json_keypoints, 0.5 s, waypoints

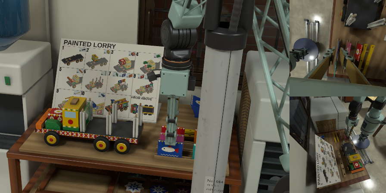R 599 310 101, 0 0 -100, 100 0 0, 20. Camera -606 243 756, 91 12 -40, 15 -99 4
{"arm": {"points": [599.2, 309.7, 220.9, 578.7, 309.7, 101.0, 618.7, 309.5, 100.8]}}

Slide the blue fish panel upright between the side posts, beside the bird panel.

{"arm": {"points": [599.6, 309.9, 205.5, 579.4, 310.0, 85.5, 619.4, 309.9, 85.4]}}
